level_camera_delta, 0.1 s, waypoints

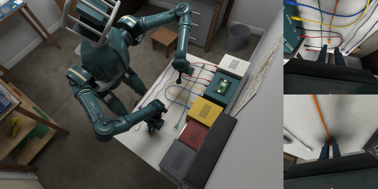R -94 961 278, -27 89 -38, 81 0 -58, 11. L 151 853 615, 28 89 37, -81 1 59, 24. Base. Camera 982, -14 86 48, 99 15 0

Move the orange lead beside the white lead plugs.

R468486456500499500489 L470500460499500500500 B500499500
